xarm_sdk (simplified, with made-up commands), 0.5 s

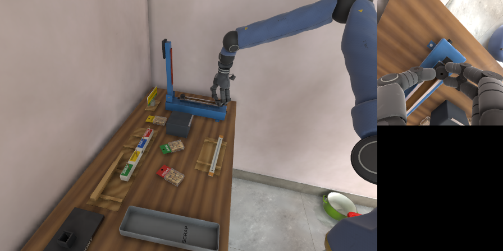R 300 -920 91, 1 0 -100, -24 97 0, 15, tips 0 -20 157, 15 19 160, -15 17 159. Base. Camera 683 -1 679, -19 -76 -62, -98 18 7
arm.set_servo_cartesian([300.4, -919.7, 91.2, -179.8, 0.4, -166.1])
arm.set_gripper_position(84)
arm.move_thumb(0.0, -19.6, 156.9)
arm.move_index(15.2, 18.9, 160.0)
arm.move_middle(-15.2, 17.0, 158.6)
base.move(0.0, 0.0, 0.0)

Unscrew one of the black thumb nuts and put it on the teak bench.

arm.set_servo_cartesian([301.9, -918.5, 92.1, -179.6, 0.4, -107.2])
arm.set_gripper_position(0)
arm.move_thumb(0.0, -15.2, 156.0)
arm.move_index(15.2, 9.9, 156.4)
arm.move_middle(-15.2, 15.3, 159.1)
base.move(0.1, -0.1, 0.0)
